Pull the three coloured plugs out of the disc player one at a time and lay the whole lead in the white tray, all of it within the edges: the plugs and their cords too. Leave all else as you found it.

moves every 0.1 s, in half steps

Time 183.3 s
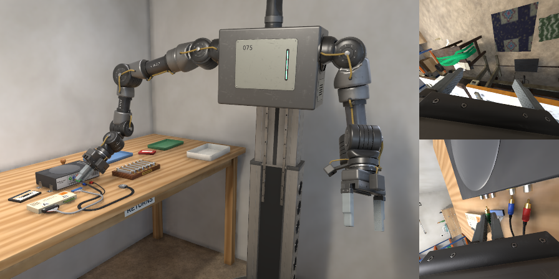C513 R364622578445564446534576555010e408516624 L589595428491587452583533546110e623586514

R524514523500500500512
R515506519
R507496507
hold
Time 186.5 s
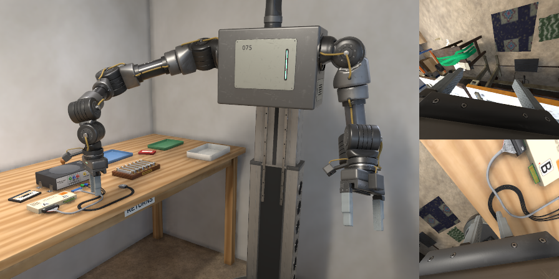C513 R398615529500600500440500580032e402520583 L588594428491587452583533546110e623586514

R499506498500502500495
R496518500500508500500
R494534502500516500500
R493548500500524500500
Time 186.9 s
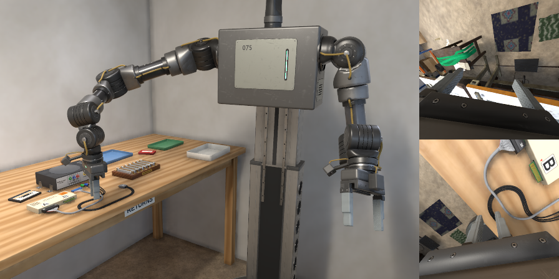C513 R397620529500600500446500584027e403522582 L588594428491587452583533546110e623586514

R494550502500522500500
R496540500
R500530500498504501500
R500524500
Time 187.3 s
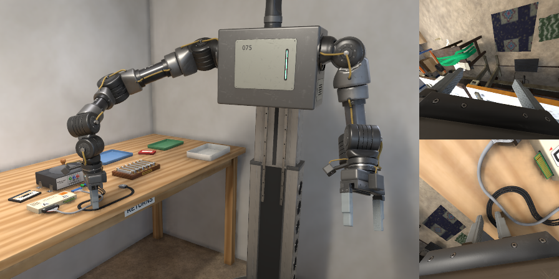C513 R396628528500600500453500588027e404527580 L588594428491587452583533546110e623586514

R501520502
R500514500
R502508499
R500502500
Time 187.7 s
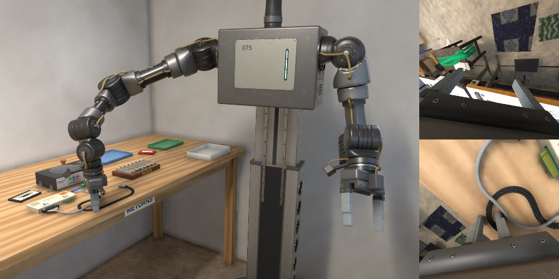C513 R397630528500600500453500588027e405528579 L588594428491587452583533546110e623586514

hold
R500498500500500500495
R500500500
hold
R500500500500500500495
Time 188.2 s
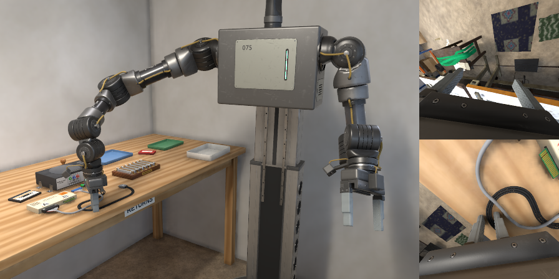C513 R396630528500600500453500588022e405528579 L588594428491587452583533546110e623586514

hold
R500500500500500500495
hold
R500500500500500500497
hold
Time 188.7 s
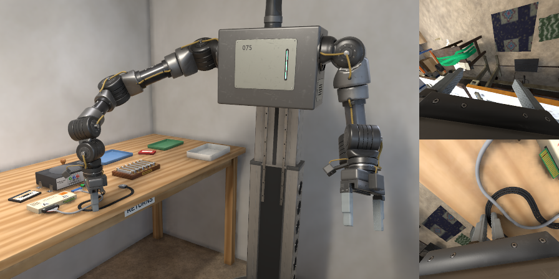C513 R396630528500600500453500588010e405528579 L588594428491587452583533546110e623586514

R500500500500500500497
hold
hold
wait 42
R501500502
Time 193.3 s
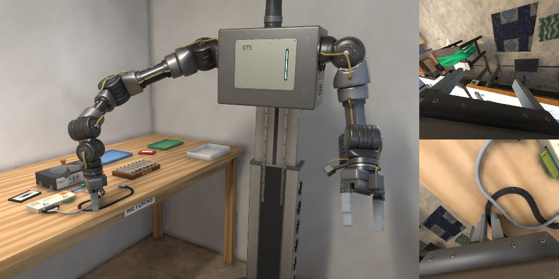C513 R396630528500600500453500588010e405528579 L588594428491587452583533546110e623586514

R505498508
R511498517
R519496533
R528496548
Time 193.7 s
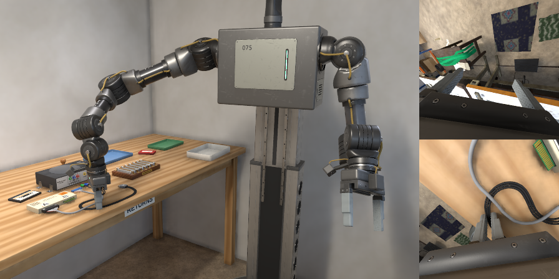C513 R399630533500600500453500588010e405528583 L588594428491587452583533546110e623586514

R535494563
R539496570
R538496575
R538496575
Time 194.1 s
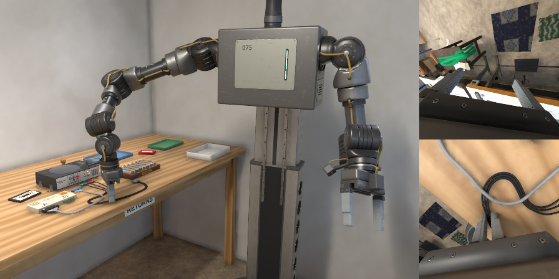C513 R407629548500600500453500588010e404524596 L588594428491587452583533546110e623586514

R536494576
R533492578
R529488579
R526484578
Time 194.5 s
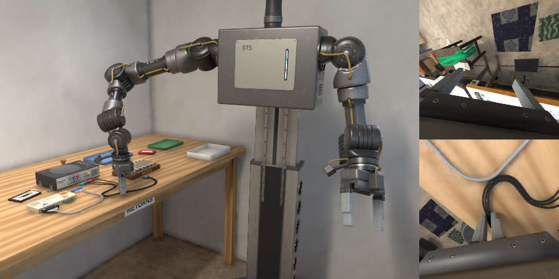C513 R413627564500600500453500588010e404518608 L588594428491587452583533546110e623586514

R522482576
R519482568
R514484552
R510488534
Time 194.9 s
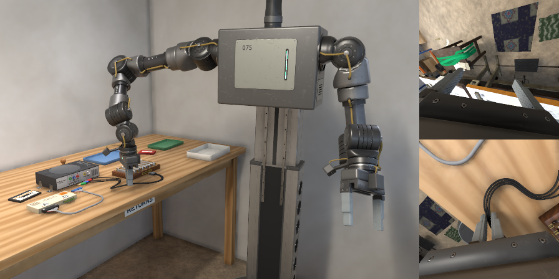C513 R417624576500600500453500588010e405510618 L588594428491587452583533545110e623586514

R503494517
hold
hold
hold
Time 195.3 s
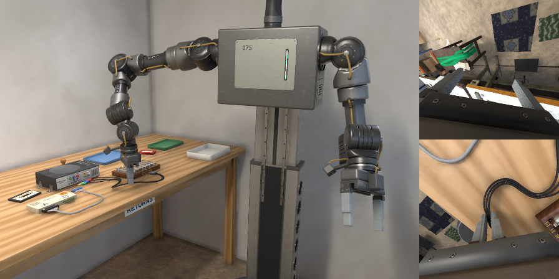C513 R417623578500600500453500588010e405508619 L588594428491587452583533546110e623586514

hold
hold
hold
hold
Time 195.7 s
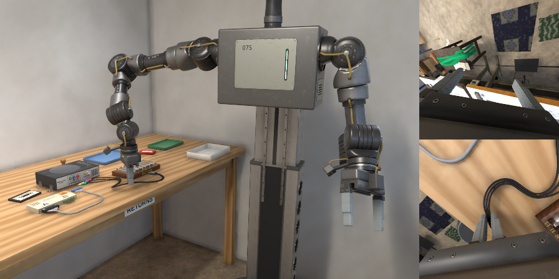C513 R417623578500600500453500588010e405508619 L588594428491587452583533546110e623586514

hold
hold
hold
hold
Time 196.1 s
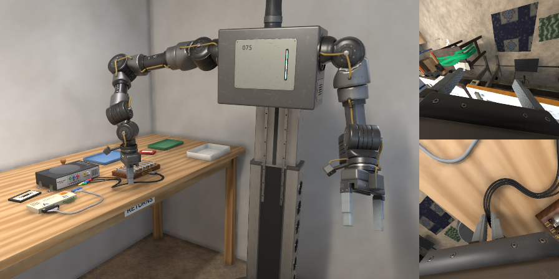C513 R417623578500600500453500588010e405508619 L588594428491587452583533546110e623586514

hold
hold
hold
hold
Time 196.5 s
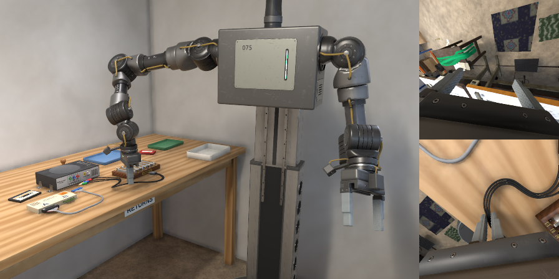C513 R417623578500600500453500588010e405508619 L588594428491587452583533546110e623586514

hold
hold
hold
hold
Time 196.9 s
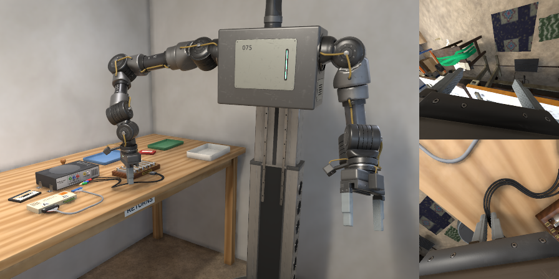C513 R417623578500600500453500588010e405508619 L588594428491587452583533546110e623586514

hold
hold
hold
hold
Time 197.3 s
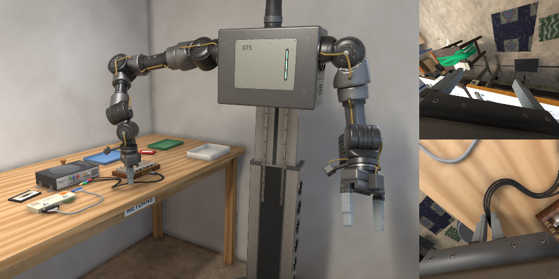C513 R417623578500600500453500588010e405508619 L588594428491587452583533546110e623586514

hold
hold
hold
hold
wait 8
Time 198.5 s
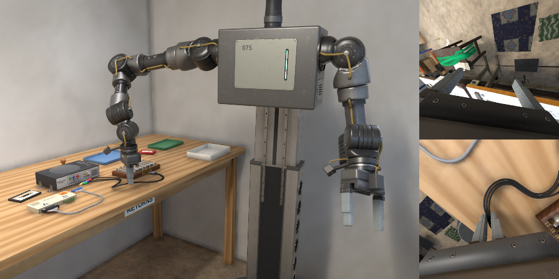C513 R417623578500600500453500588010e405508619 L588594428491587452583533546110e623586514

hold
hold
hold
hold
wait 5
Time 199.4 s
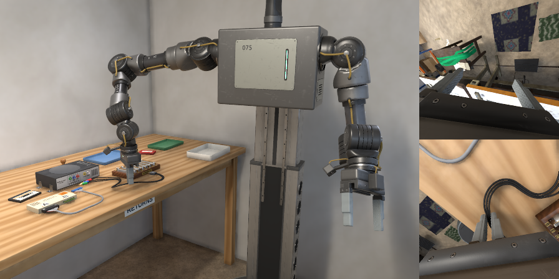C513 R417623578500600500453500588010e405508619 L588594428491587452583533546110e623586514

hold
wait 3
R501482502
R498460504500502500500
R495428508501510502500
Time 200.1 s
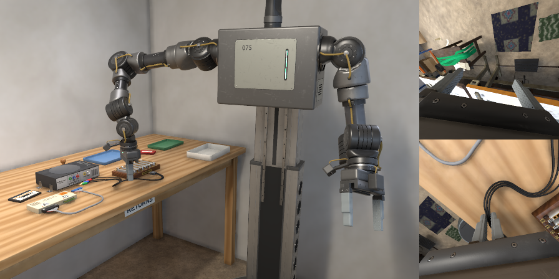C513 R417618578500600500454500589010e405506621 L588594428491587452583533546110e623586514

R495404510501520502500
R492390514501538502500
R492390517501556502500
R490392521499564503500
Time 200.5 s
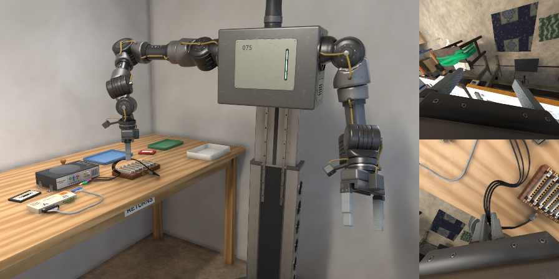C513 R415596581498600500482499598010e407491628 L588594428491587452583533546110e623586514

R489394524499564503500e530436547
R486392526498566501500e538442552
R485394528498566501500e541442550
R484394531499566503500
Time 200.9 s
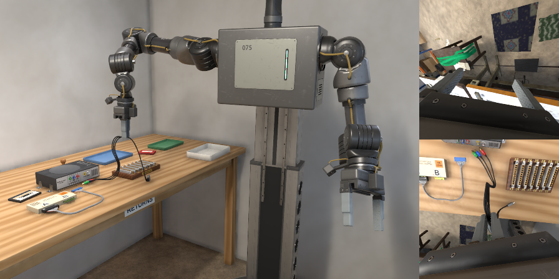C513 R412574587496600500528501596010e415478639 L588594428491587452583533545110e623586514

R485396533499566503500e546430539
R483396532498566501500e552418533
R484396531498564501500e557404523
R485394528497564502500e562406515
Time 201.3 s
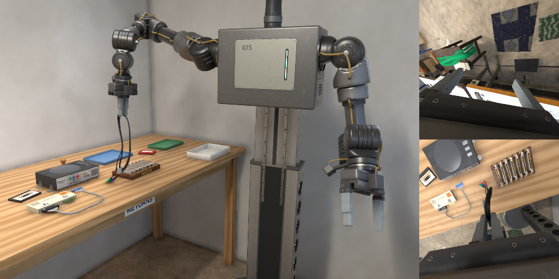C513 R409552593495600501568503573010e425461646 L588594428491587452583533546110e623586514

R486396526498562504500e562418515
R487400525497560502500e564414504
R488412522497554502500e560422498
R490426518497546502500
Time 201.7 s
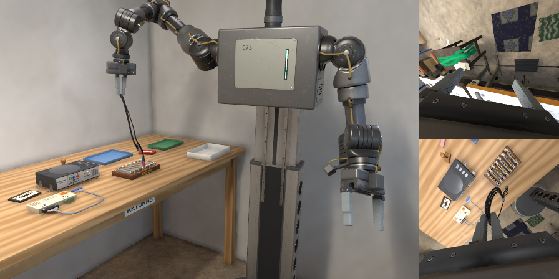C513 R406533598492600501592507539010e439444648 L588594428491587452583533545110e623585514

R494444513498534501500
R494462509498524501500
R494476506500514500500
R497488502500506500500
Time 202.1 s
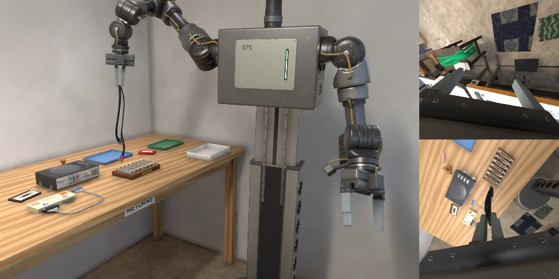C513 R405525600492600501597507525010e444439648 L588594428491587452583533546110e623586514

hold
hold
hold
hold
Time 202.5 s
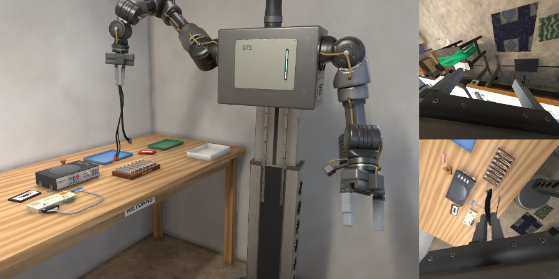C513 R405525600492600501597507525010e444438648 L588594428491587452583533546110e623585514

hold
hold
hold
hold
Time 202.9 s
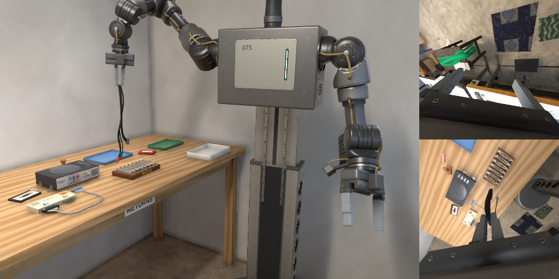C513 R405525600492600501597507525010e444438648 L588594428491587452583533546110e623586514

hold
hold
hold
hold
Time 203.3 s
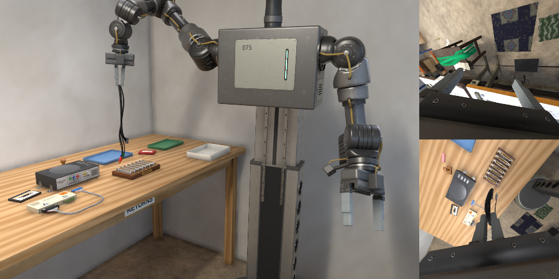C513 R405525600492600501597507525010e444438648 L588594428491587452583533546110e623586514

hold
hold
hold
hold
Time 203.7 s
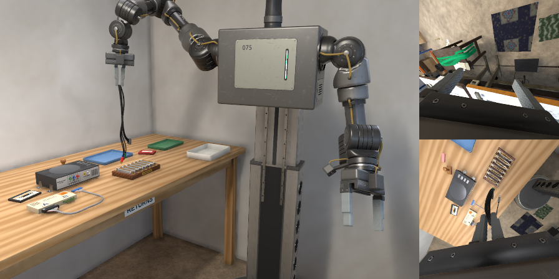C513 R405525600492600501597507525010e444438648 L588594428491587452583533546110e623586514

hold
hold
hold
hold
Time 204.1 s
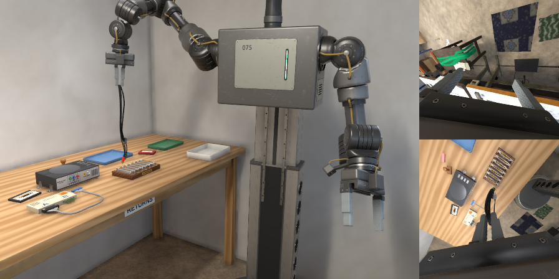C513 R405525600492600501597507525010e444438648 L588594428491587452583533546110e623586514

hold
hold
hold
hold
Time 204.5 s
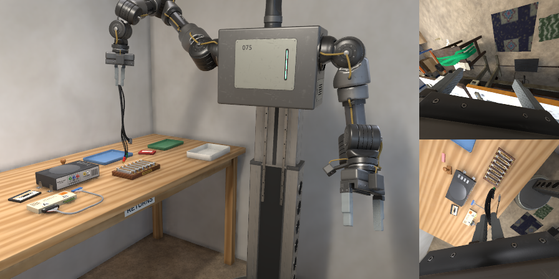C513 R405525600492600501597507525010e444438648 L588594428491587452583533546110e623586514

hold
hold
hold
hold
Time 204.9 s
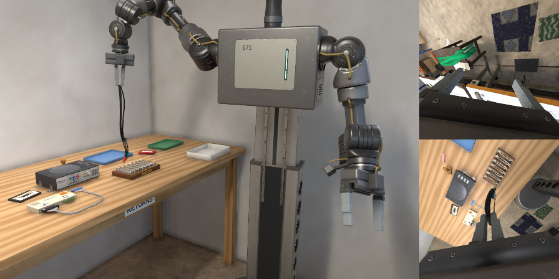C513 R405525600492600501597507525010e444438648 L588594428491587452583533546110e623586514

hold
hold
hold
hold
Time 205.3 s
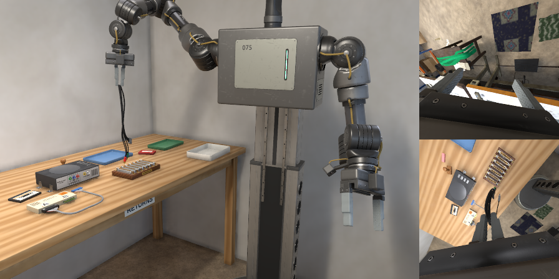C513 R405525600492600501597507525010e444438648 L588594428491587452583533546110e623586514

hold
hold
hold
hold
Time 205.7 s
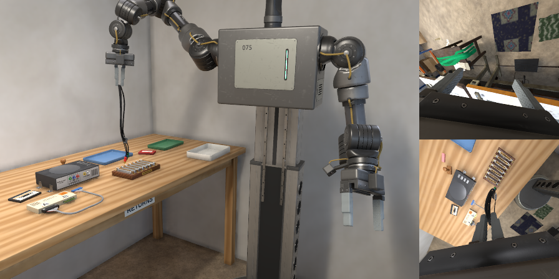C513 R405525600492600501597507525010e444438648 L588594428491587452583533546110e623586514

hold
hold
hold
hold
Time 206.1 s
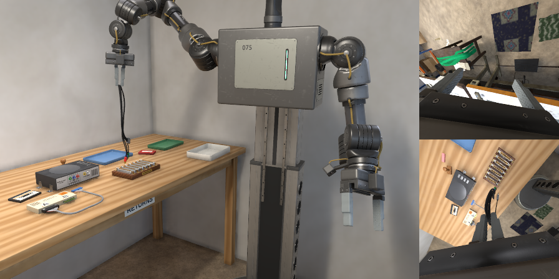C513 R405525600492600501597507525010e444438648 L588594428491587452583533546110e623586514

hold
hold
hold
hold
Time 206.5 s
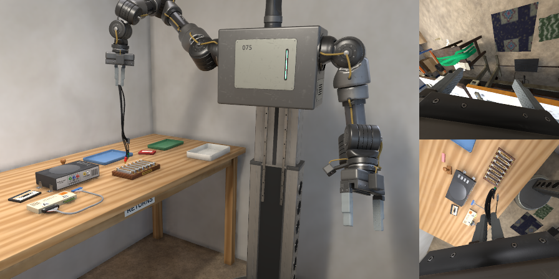C513 R405525600492600501597507525010e444438648 L588594428491587452583533546110e623586514

hold
R501500502
B500500495
L500500500 B500500486
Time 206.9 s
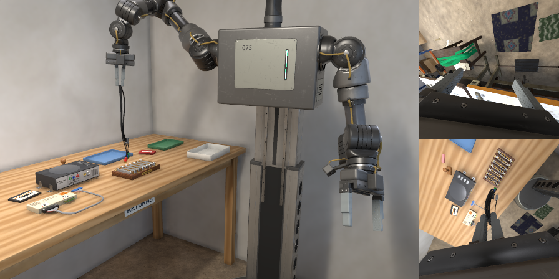C513 R405525601492600501597507524010e444438648 L587594428491587452583533545110e623586513

B500500475
R500500504 L497500499 B500500466
B500500457
L498498501 B500500448
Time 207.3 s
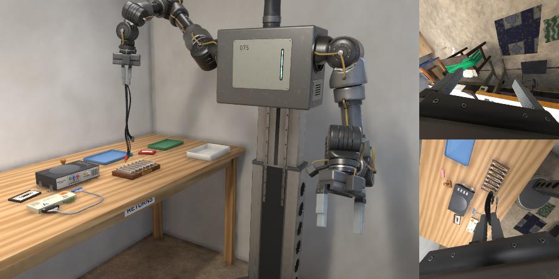C513 R409525618492600502599507513010e452438659 L571595425486587453587533536110e616585507

R501498502500502500500 B500500441
L498500501 B500500434
B500500428
R501500502 B500500423
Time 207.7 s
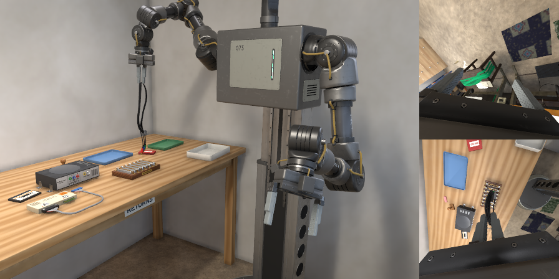C513 R419525643493600504600507496010e470438678 L545595426478587457592533520110e603585498

B500500421
B500500419
B500500418
R502498499 B500500416
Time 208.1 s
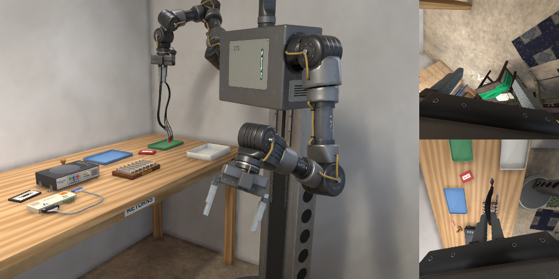C513 R442525678494600505595507469010e497438696 L506594435467587464594533495110e583585489

B500500417
B500500421
B500500426
B500500429
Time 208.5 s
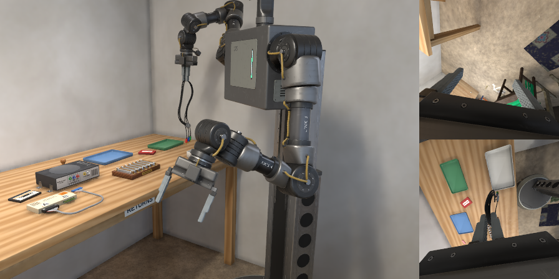C513 R469525702495600507585507448010e528438707 L475594451460587472590533473110e563585486

B500500435
B500500442
B500500450
R499500498 B500500459
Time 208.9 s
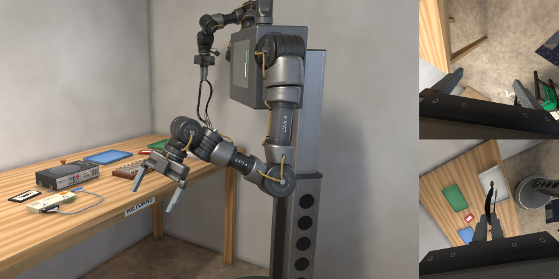C513 R492525715496600507575508435010e551438710 L456594467456587479585533459110e547585486

L501500497 B500500468
R498498497 B500500477
L501500497 B500500486
R496498498 L501500497
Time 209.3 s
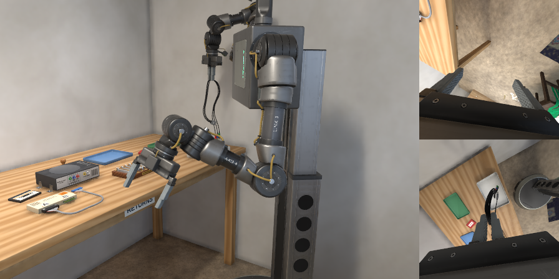C513 R500525719497600508571508430010e561438711 L450594473455587482582533454110e541585488

R497500499
hold
hold
hold
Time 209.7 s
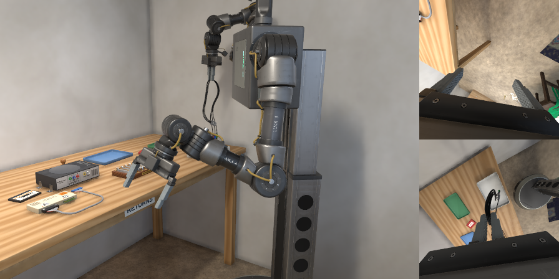C513 R499525719497600508571507430010e561438711 L450594472455587482582533454110e541585488

hold
hold
hold
hold
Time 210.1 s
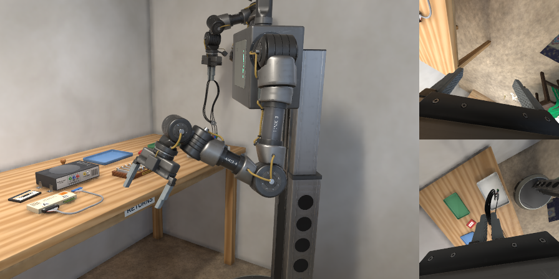C513 R499525719497600508571507430010e561438711 L450594472455587482582533454110e541585488

hold
hold
hold
hold
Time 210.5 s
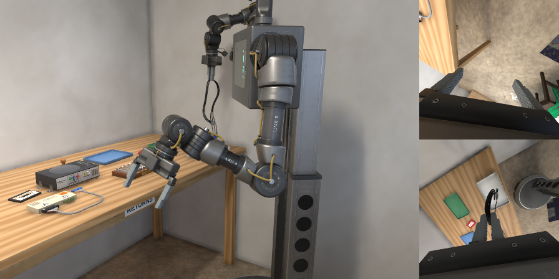C513 R499525719497600508571507430010e561438711 L450594472455587482582533454110e541585488

hold
hold
hold
hold
